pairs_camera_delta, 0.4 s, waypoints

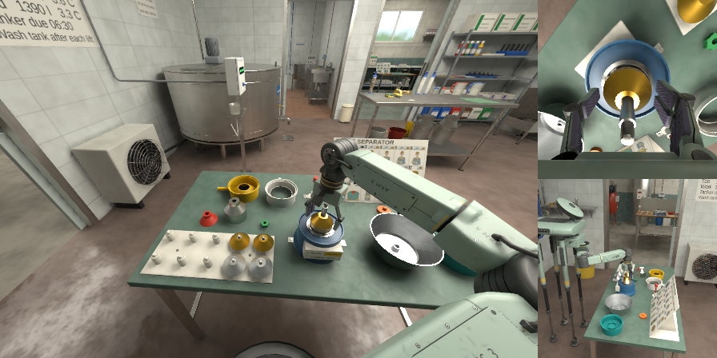R 181 132 605, 0 81 58, -72 -40 56, 86. Base. Camera 587, 0 -81 -58

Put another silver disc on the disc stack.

position x=-24 y=-42 z=-40 rotation rx=+0.1 ry=+0.0 rz=+0.0 | base forward=+0 left=+0 turn_left=+0.0
